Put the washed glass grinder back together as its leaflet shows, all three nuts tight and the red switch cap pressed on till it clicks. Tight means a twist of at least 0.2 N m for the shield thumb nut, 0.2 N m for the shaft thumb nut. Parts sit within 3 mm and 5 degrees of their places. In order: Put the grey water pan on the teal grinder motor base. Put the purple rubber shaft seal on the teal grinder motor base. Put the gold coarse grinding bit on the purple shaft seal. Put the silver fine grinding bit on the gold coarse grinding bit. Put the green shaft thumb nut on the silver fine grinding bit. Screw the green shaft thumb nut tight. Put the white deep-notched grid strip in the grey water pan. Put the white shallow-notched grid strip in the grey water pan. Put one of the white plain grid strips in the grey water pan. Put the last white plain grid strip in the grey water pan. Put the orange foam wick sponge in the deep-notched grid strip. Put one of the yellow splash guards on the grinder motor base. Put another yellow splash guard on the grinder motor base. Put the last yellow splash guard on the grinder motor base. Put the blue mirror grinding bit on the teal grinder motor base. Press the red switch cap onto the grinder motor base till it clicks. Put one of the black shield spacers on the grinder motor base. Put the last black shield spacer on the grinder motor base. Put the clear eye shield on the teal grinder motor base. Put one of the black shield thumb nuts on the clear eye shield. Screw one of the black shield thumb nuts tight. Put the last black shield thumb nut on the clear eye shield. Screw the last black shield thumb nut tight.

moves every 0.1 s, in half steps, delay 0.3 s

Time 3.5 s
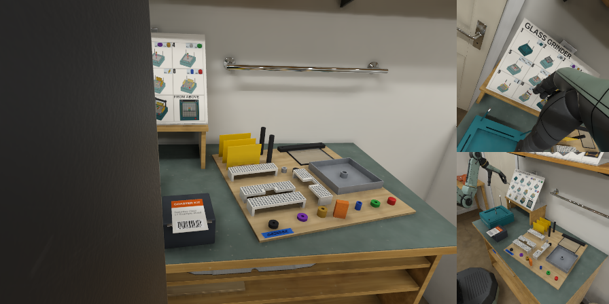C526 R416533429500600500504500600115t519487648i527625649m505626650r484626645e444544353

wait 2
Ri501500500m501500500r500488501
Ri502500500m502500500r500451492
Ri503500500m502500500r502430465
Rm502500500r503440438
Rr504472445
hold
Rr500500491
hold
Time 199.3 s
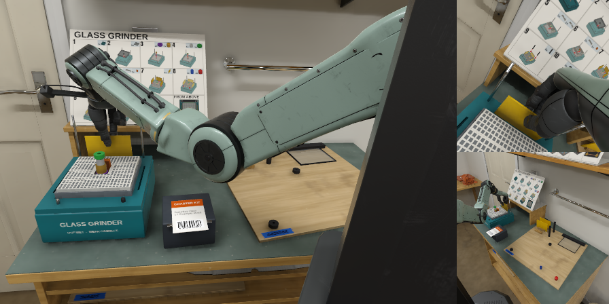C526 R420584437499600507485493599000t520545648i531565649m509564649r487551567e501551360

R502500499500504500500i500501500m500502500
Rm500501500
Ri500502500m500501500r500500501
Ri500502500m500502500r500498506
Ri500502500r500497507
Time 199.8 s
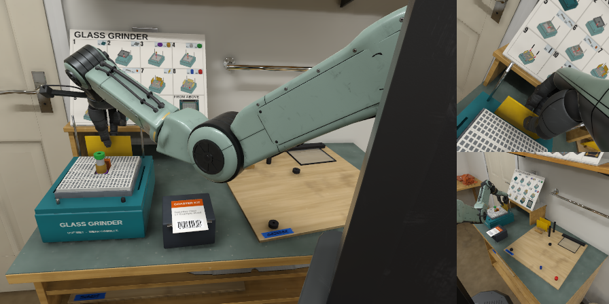C526 R420584437499600507487493599003t520544648i531566650m509567650r487551567e500550360

Rr500498508
Rr500500506
Rr500501505
hold
hold
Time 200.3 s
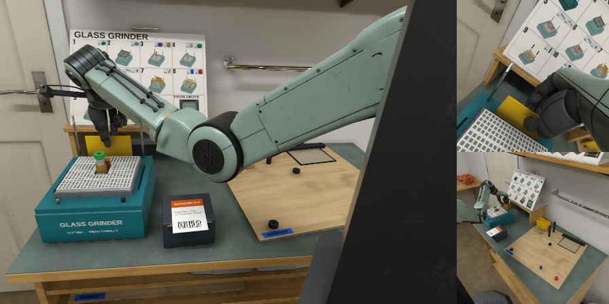C526 R420585437499600507487493599005t520544648i531569650m509569650r487548576e500550360

Rm500499500
R499498503t500501500
Rt500505499i499498499m499497499r500500499
R500500500t500499500i500501500m500501500r500500501
hold
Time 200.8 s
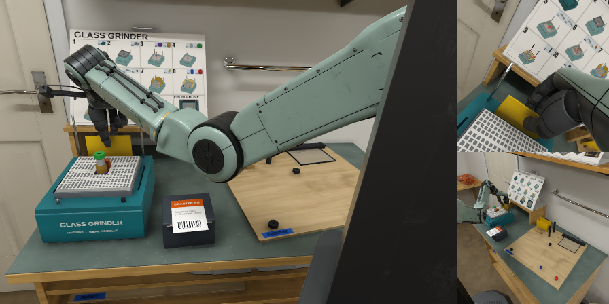C526 R420584437499600507487493599005t520544648i531569650m509568650r487549579e500550360

Rt500497501
hold
hold
hold
hold
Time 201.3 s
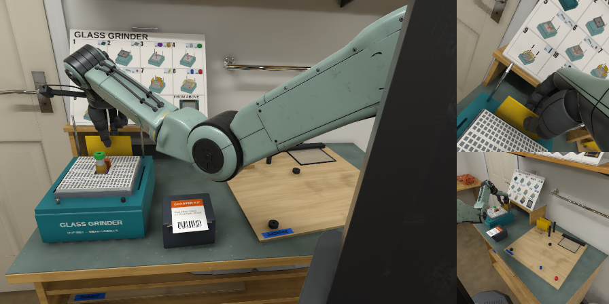C526 R420584437499600507487493599007t519543649i531569650m509569650r487549580e500550360

hold
hold
hold
hold
hold
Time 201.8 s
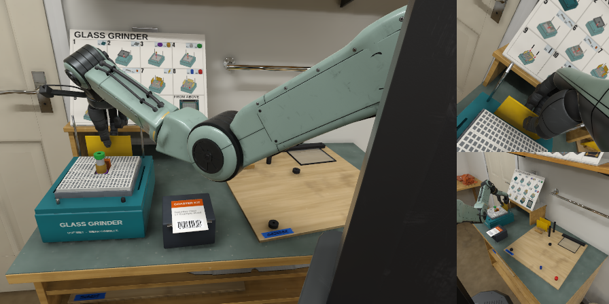C526 R420584437499600507487493599007t520543649i531569650m509569650r487549580e500550360

Rt500497500i500503500m500504500
Rt500495500i500505500m500505500
hold
hold
hold
hold
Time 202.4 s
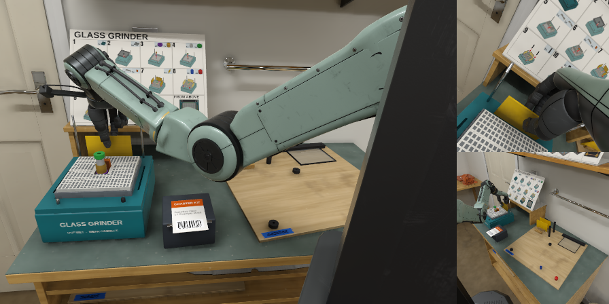C526 R420584437499600507487493599015t519539649i531573650m509573650r487549580e500550360

R500480500
R502458499
R507436500
R514422500t500499500m500501500
R540414500500498500500
R569422500
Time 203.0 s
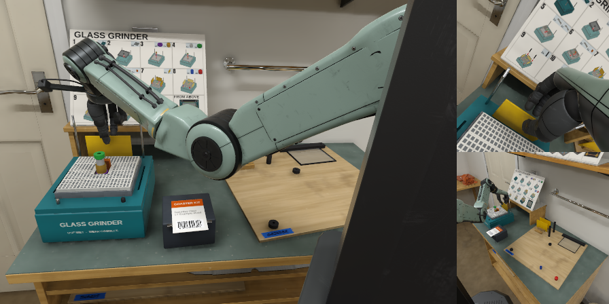C526 R420578437499600507487493599016t519538649i531574650m509574650r487549580e499549361

R595458499499496498500
R611494501499496498500
R617520506499496498500
R619530513499494498500
R619536520499494498500
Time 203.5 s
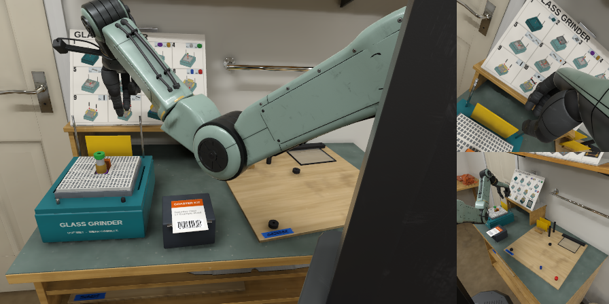C526 R434561437498600508485492599018t519538649i531574650m509575650r487549580e504553363

R617536528502496499500
R613534540502496499500
R610534550499494498500
R602536560500494500500
R596534569500496500500
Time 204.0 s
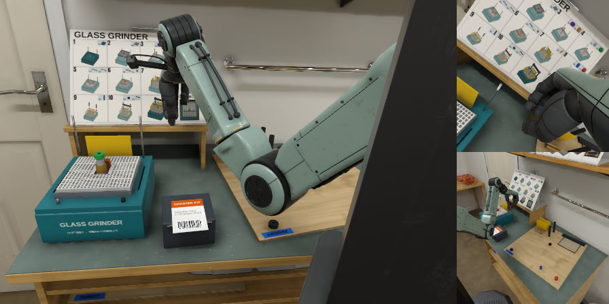C526 R470569443498600509480491597018t519538649i531574650m509575650r487549580e530570361

R591532576500496500500
R586532582503496501500
R579534587503496501500
R570534588502496499500
R559536578503496501500
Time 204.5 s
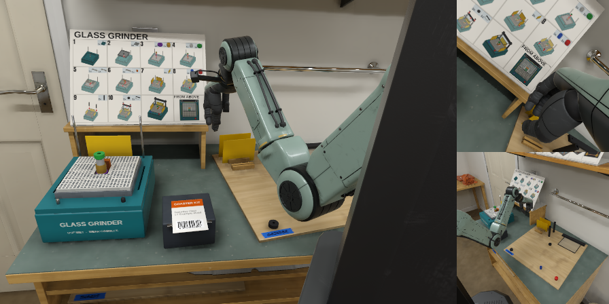C526 R497578462497600508474491596018t519537649i531574650m509575650r487549580e545573367

R549542563
R531542539
R515538519
R504524507502500499500
hold
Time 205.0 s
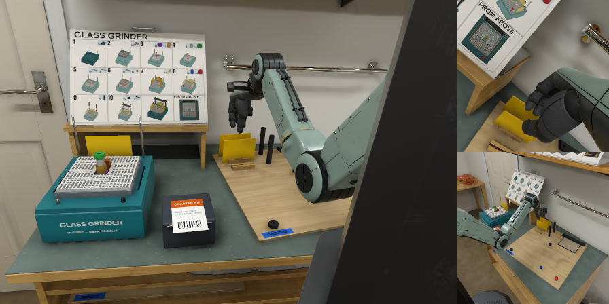C526 R514589483496600509471491595018t519537649i531574650m509575650r487549580e552570375

hold
hold
R497514499502498499500
R497528499
R497534499
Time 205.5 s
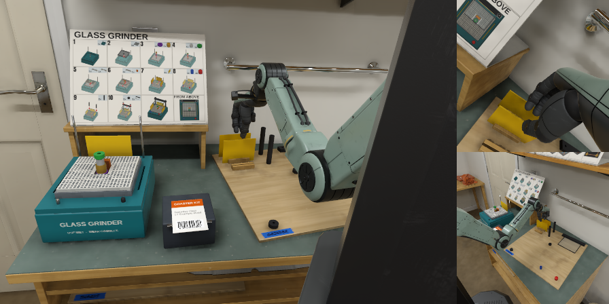C526 R515593484497599509471490595018t519537649i531574650m509575650r487549580e552570374

R500534500
R500532500
R500524500t500502500i500499500m500498500
R500514500t500505500i500496500m500495500
Rt500505500
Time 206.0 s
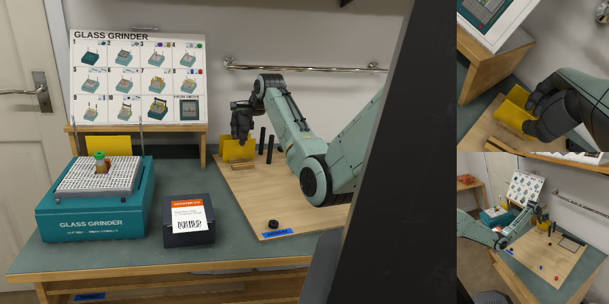C526 R514602484497599510470490595018t519537649i531574650m509575650r487549580e553572372

Rt500505500i500496500m500495500
Rt500505500i500496500m500495500
Rt500505500i500496500m500495500
Rt500505500i500496500m500495500
Rt500505500i500495500m500495500
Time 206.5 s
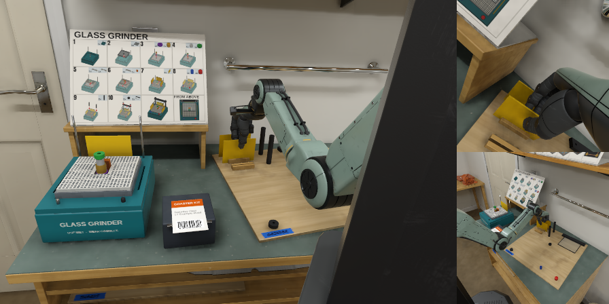C526 R514604484497599510470490595007t520543649i531570650m509569650r487549580e553572371

Rt500500499i500495500m499500499
Rt500505498i499499499m499497498r500500499
Rt501511496i499498498m499495497r500500497
Rt502517494i499496497m500493497r500500496
Rt502517494i499494498m500492497
